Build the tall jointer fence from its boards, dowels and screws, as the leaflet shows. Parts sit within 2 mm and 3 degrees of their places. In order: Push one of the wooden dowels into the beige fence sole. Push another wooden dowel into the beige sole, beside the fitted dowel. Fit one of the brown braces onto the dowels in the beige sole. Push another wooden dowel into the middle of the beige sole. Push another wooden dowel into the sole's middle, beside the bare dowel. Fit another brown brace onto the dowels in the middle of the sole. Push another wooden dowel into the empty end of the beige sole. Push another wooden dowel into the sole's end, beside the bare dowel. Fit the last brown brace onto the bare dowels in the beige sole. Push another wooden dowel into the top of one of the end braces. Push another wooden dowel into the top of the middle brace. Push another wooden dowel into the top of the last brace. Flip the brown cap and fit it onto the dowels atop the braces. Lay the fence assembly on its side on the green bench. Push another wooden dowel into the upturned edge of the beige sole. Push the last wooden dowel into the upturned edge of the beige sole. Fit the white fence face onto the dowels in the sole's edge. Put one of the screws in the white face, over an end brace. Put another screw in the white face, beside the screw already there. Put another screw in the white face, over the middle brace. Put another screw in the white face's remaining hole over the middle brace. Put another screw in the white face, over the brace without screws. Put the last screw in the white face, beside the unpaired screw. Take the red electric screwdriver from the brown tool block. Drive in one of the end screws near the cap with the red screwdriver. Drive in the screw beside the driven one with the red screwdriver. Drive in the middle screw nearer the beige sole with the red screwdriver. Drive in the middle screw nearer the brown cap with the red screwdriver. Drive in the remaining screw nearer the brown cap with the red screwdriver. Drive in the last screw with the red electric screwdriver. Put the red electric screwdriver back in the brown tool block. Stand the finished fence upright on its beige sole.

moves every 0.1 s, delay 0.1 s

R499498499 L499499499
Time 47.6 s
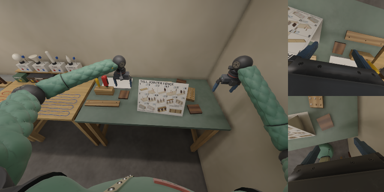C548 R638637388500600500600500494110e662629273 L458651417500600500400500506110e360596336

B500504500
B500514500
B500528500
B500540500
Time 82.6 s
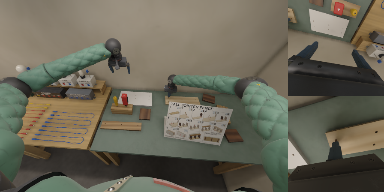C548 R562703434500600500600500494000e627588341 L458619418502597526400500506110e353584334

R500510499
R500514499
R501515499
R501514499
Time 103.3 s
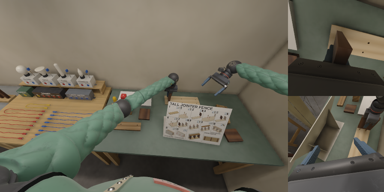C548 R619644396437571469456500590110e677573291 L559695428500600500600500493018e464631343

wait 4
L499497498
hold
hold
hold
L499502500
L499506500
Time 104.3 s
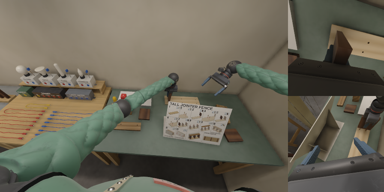C548 R619643396437571469456500590110e677573291 L559695428500600500600500493018e464631343

L499508499
L499507499
L499506499
L499505499
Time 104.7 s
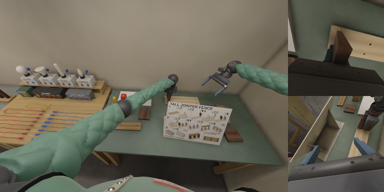C548 R619644396437571469456500590110e677573291 L559699429500600500600500493018e465631342

L499503498
hold
hold
L499507498
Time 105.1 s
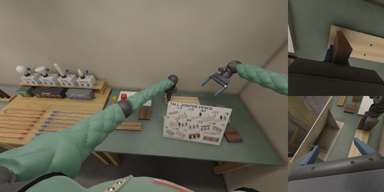C548 R620643396437571469456500590110e677573291 L560700429500600500600500493018e466631343

L499512498
L499515498
L499519498
L499522498
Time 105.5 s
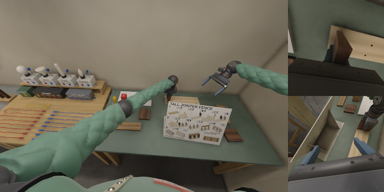C548 R620643397437571469456500590110e677574292 L560701430500600500600500493018e468630343

L499525498
hold
L498523498
L498522498500500500500
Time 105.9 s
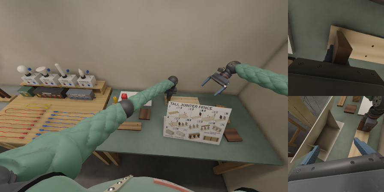C547 R620644398437571469456500590110e677574294 L561702431500600500600500493018e470630345

hold
hold
L499522500504500500500
L499523500506500500500e504503497
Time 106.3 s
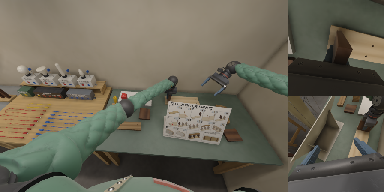C547 R620644398437571469456500590110e677574295 L561702431500600500600500493018e470630345

L499523498499500500500e513493501
L498523497494500500500e523488502
L499523498500500500500
L499523500505500500500
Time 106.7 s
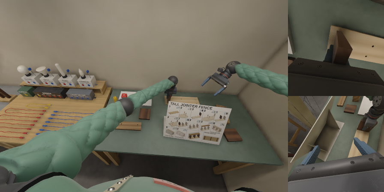C547 R621644398437571469456500590110e677575295 L561703432500600500600500493018e469628347

L498522498499500500500
L498522497494500500500
L499522498500500500500
L499522499505500499500
